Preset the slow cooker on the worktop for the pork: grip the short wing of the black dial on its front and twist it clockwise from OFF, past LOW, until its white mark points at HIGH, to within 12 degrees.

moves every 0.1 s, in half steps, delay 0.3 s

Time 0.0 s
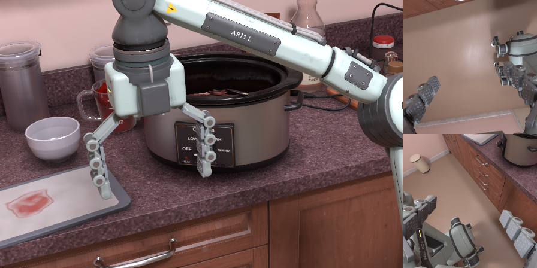C527 R607601462423564501530535589116e708627474 L479601412500600500595500532116e555580412

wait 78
L502516513505496495460
L503532529512492490460
L502546541517490485460
L505554550520486481460
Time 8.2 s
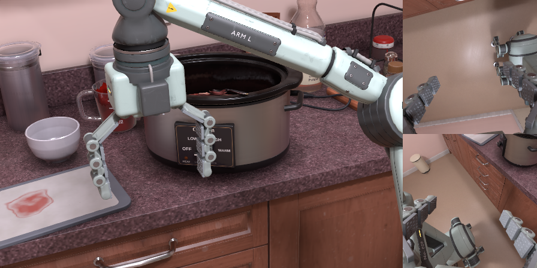C527 R607601462423564501530535589116e708627474 L479601412500600501595500533116e555580412

L505558558524484480460e492508511
L508558565526484479460e495504505
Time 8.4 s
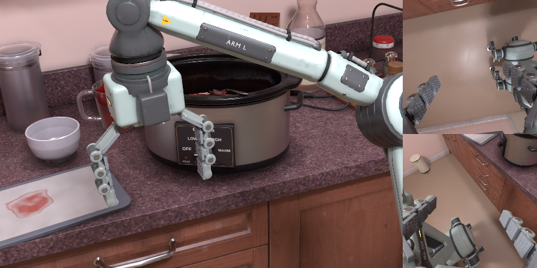C527 R607601462423564501530535589116e708627474 L480606416505600506593493536111e554580413

L510556565526484479460e495496493
L510552565525484478460e494494489
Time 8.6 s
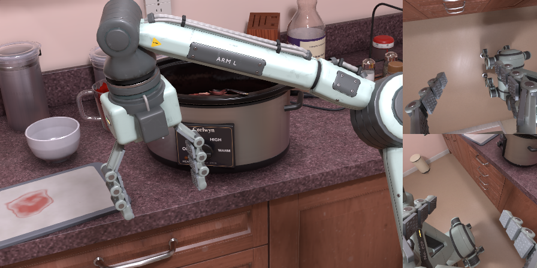C527 R607601462423564501530535589116e708627474 L480612422512598514590483540086e553582415

L510548565526482479500e493500497
L510544565526482479500e491504506
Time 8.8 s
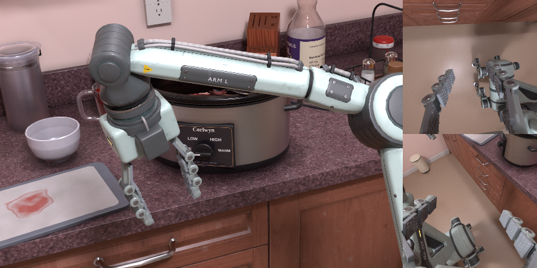C527 R607601462423564501530535589116e708627474 L481619429519595525586472543057e552582415

L510542567526482479500e490506508
L510540567527484477500
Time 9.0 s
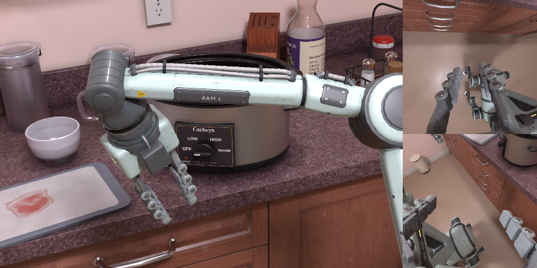C527 R607601462423564501530535589116e708627474 L483624436525590535580461545027e552582414

L508536567526484479500
L508532567526482479500
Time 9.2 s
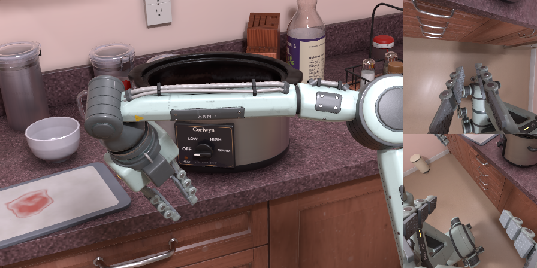C527 R607601462423564501530535589116e708627474 L484629443529584545573449546024e551582415

L508528565526482479500
L506526564526482479500e487504504
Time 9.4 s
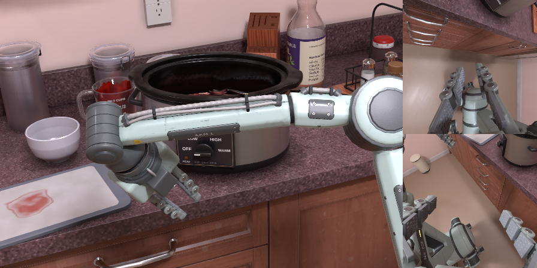C527 R607601462423564501530535589116e708627474 L485634451534576555565439545024e550583416

L506524564526484479500e487504502
L506522564526484479500e487506506
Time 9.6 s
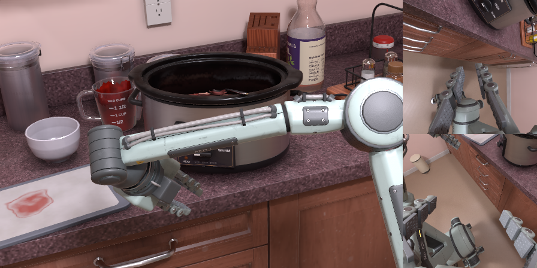C527 R607601462423564501530535589116e708627474 L486637458535567565557429542024e549584417

L504522564525482478500e486508508
L504520564525482478500e486510510
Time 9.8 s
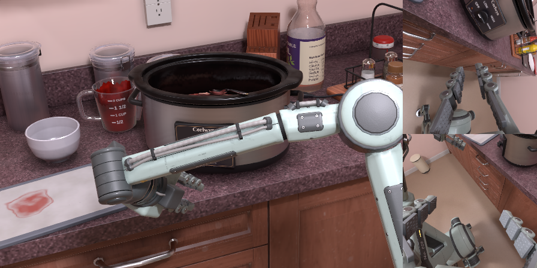C527 R607601462423564501530535589116e708627474 L486640465536557573548421538024e547585418

L502518564526482479500e488518520
L502518564526482479500
